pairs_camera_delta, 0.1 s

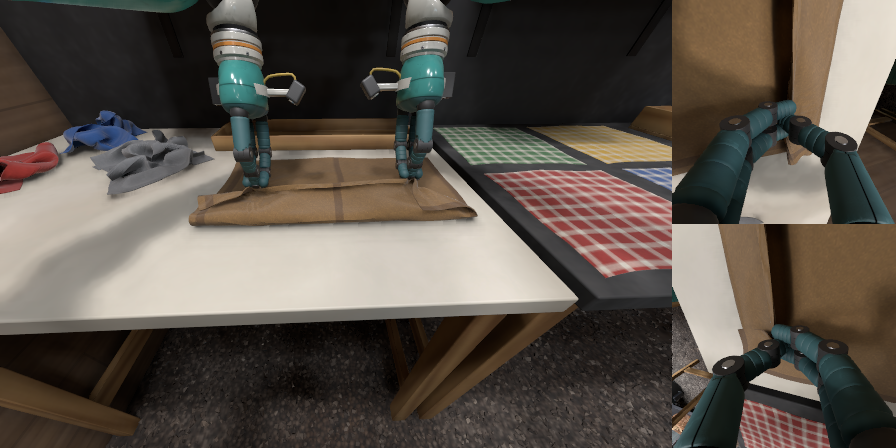R 120 -86 358, 1 94 35, -3 -35 94, 0, tips 0 0 143, 12 -3 145, -12 0 146. L -124 -70 345, 1 94 35, 4 35 -94, 0, tips 0 1 143, 12 3 145, -12 4 145. Base. Head -3 40. Camera 212, 0 -77 -64

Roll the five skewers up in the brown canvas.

R: position x=-1 y=+1 z=+10 rotation rx=+0.1 ry=+0.0 rz=-0.1 thumb thumb_x=+0 thumb_y=+20 thumb_z=-13 index index_x=+0 index_y=-16 index_z=-10 middle middle_x=+0 middle_y=-18 middle_z=-10 | L: position x=-1 y=+0 z=+9 rotation rx=+0.2 ry=+0.0 rz=+0.0 thumb thumb_x=+0 thumb_y=-20 thumb_z=-13 index index_x=+0 index_y=+16 index_z=-10 middle middle_x=+0 middle_y=+16 middle_z=-10 | base forward=+0 left=+0 turn_left=+0.0 | head pan=+0.1 tilt=-0.2
